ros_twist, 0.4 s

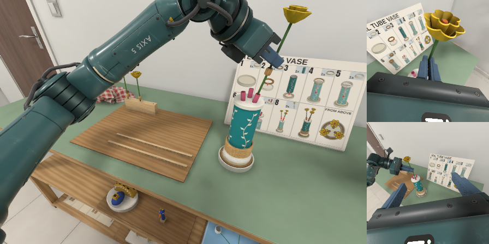R 342 -310 456, 83 48 -29, 51 -86 5, 110. L 514 -73 326, 45 -72 -52, -88 -44 -16, 4. Base. Head 14 34. Camera 115 22 416, 80 20 -56, 25 -97 0

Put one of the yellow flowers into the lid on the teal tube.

right_twist: {linear: {x: 0.000, y: 0.000, z: 0.000}, angular: {x: 0.00, y: 0.00, z: 0.00}}
right_gripper: {position: 0.110}
left_twist: {linear: {x: 0.009, y: 0.010, z: -0.099}, angular: {x: 0.00, y: 0.00, z: -0.02}}
left_gripper: {position: 0.000}
cmd_vel: {linear: {x: 0.000, y: 0.000}, angular: {z: 0.000}}
head: {pan: 0.00, tilt: 0.00}
